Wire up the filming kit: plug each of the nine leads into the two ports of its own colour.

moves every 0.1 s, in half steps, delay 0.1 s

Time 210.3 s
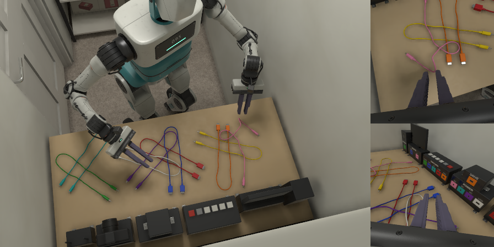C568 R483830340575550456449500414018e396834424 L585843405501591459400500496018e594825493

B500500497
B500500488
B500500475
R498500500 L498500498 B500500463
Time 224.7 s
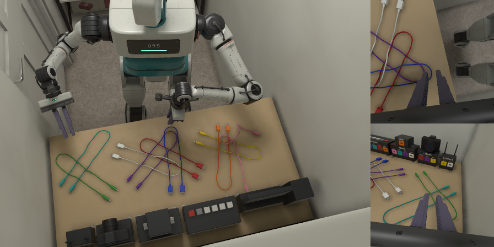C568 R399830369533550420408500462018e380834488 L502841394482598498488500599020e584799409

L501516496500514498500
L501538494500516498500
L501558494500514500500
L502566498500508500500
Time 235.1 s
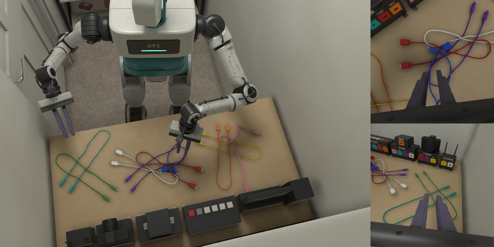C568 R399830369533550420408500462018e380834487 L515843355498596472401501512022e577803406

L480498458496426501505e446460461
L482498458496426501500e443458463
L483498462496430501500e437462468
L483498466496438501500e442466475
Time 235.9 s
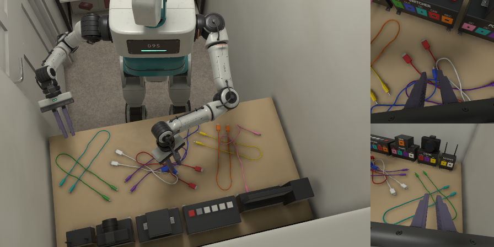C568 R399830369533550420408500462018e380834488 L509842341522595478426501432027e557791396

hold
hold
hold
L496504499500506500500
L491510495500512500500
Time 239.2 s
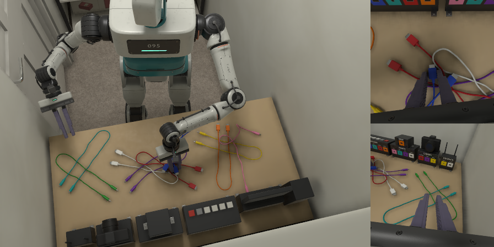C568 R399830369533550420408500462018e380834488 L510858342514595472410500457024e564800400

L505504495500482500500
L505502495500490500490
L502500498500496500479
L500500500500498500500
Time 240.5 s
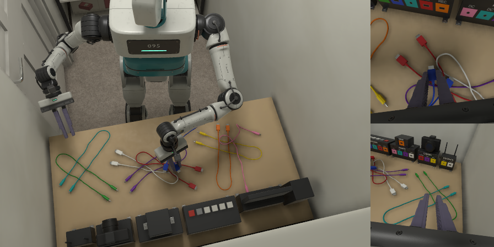C568 R399830369533550420408500462018e380834488 L510848343517595474416500446019e564794398

L559474472498516498500
L583492457496520499500
L598500449494524497500
L604502446494526497500
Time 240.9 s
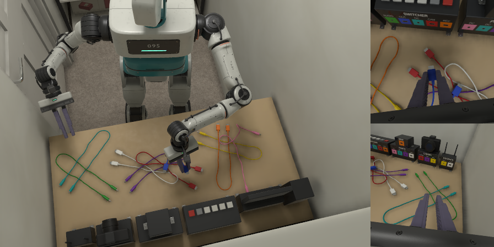C568 R399830369533550420408500462018e380834488 L525844336514594470409500458019e576792402

L600504446494526497500
L592508449494522499500
L570524452494516499500e528498516
L547536457496512499500
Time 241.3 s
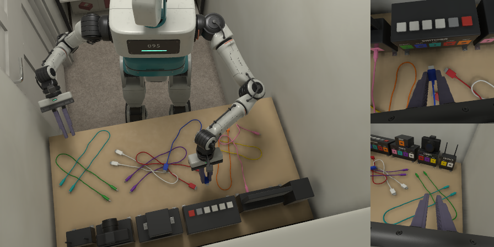C568 R399830369533550420408500462018e380834488 L546845324509593464403500474019e586791408

L526530464
L512518472
L504506483
hold
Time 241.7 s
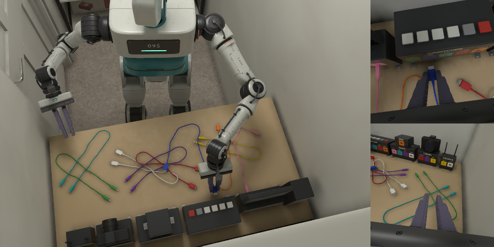C568 R399830369533550420408500462018e380834488 L551851317508592462402500478019e585792407

hold
hold
L500500500
hold
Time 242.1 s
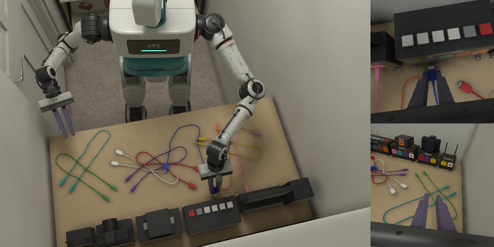C568 R399830369533550420408500462018e380834488 L551851317509592462402500478019e585792407

L500500498
L501500494
L503498490500502500500
L504498487498502500500
L504498485
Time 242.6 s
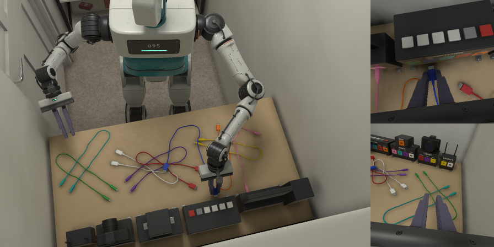C568 R399830369533550420408500462018e380834488 L551851315508592462402500479019e584792406

L502500486
L502498484
L502500486
L504500485
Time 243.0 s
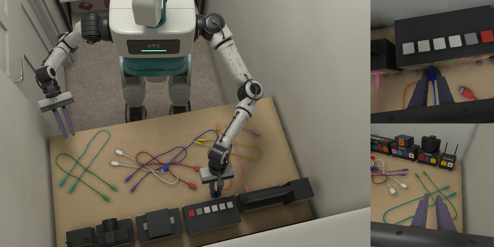C568 R399830369533550420408500462018e380834488 L552851312508592462402500479019e581792405

L506500481498500498500
L505498477
L506498473
L506498473
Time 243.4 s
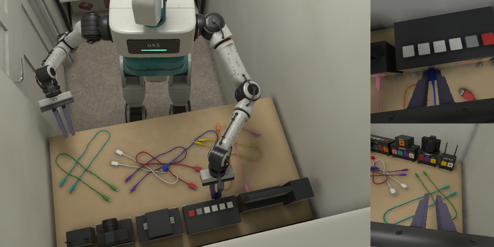C568 R399830369533550420408500462018e380834488 L552851311509593463402501479019e579791403

hold
L505498475
hold
hold
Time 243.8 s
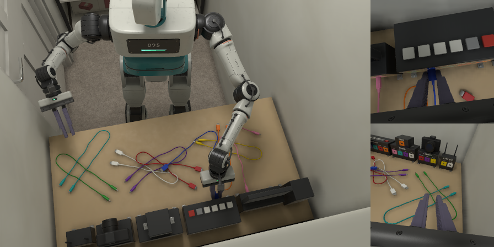C568 R399830369533550420408500462018e380834488 L552851311509593464402501479019e578791403

L504500483
L503500492
L500500498
L498500502
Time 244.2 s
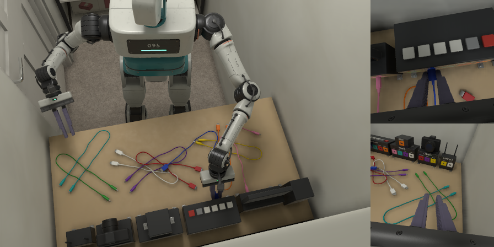C568 R399830369533550420408500462018e380834487 L552851311509592462402501479019e580792404

L498500502
hold
hold
L498500502500500502510
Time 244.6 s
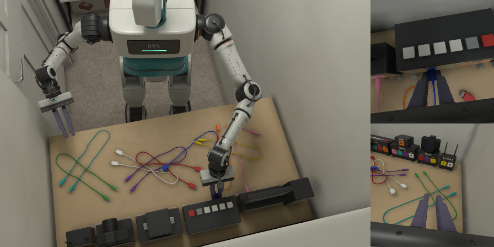C568 R399830368533550420408500462018e380834487 L552851311509592461402501479019e581792404

L498500502500500502509
hold
hold
hold
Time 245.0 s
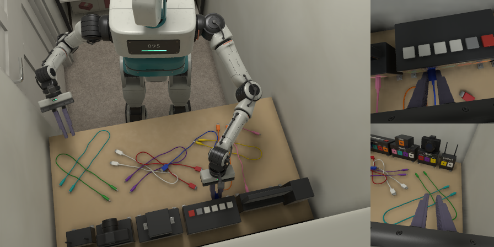C568 R399830369533550420408500462018e380834488 L552851311508592461402500479029e581792404

hold
L500496502
L501486504
L497468508
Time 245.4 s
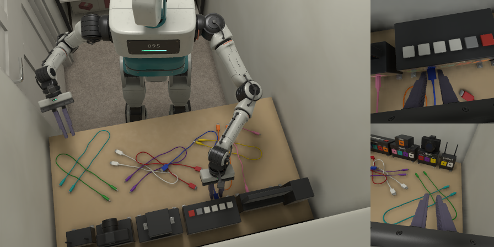C568 R399830369533550420408500462018e380834488 L552849312508592461402500479028e581792404

L494448515500502500500
L477446523502512500500
L452462533504526499500e513480504
L427484542504540499500
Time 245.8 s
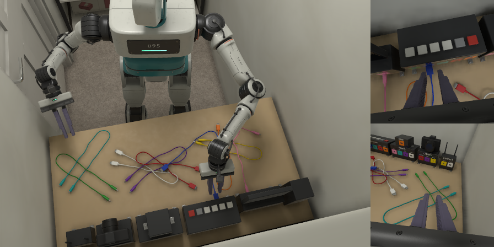C568 R399830369533550420408500462018e380834488 L546840317504592461401500489028e584788405

L406498553504552499500
L393508561506560499500
L389508561508564499500
L389506561508564499500
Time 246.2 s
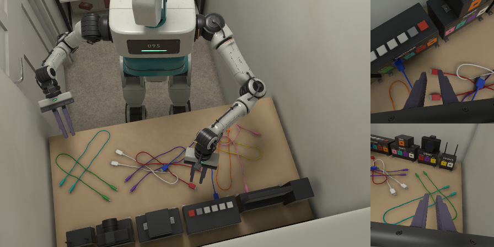C568 R399830369533550420408500462018e380834488 L524840329489593466405501532028e583789405

L389506563506562499500
L397506560504558499500e470500484
L412506552504550497500
L436504537504538497500
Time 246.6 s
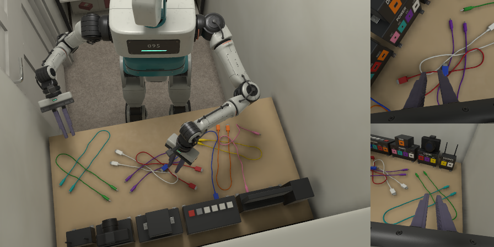C568 R399830369533550420408500462018e380834488 L502841342478595476428501569028e576790401

L464502521502522500500
L485500508502508502500
hold
L500500500500500500500
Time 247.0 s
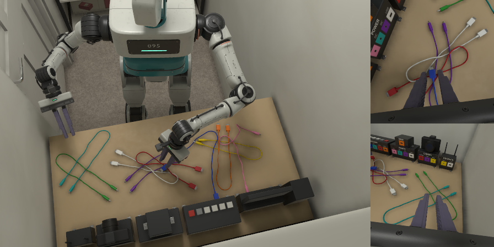C568 R399830369533550420408500462018e380834487 L497841344476595480435499576028e574790400

hold
hold
L500500500
L500502500
L502506498500498500500
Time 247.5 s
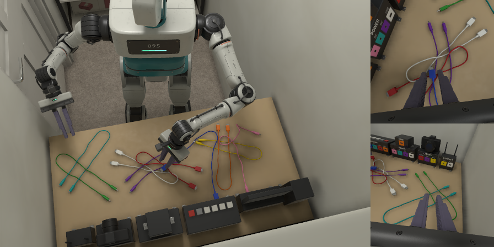C568 R399830369533550420408500462018e380834487 L497842344476595480435500576028e574790400

L504514497
L502534498500498500500
L502554498
L500562500
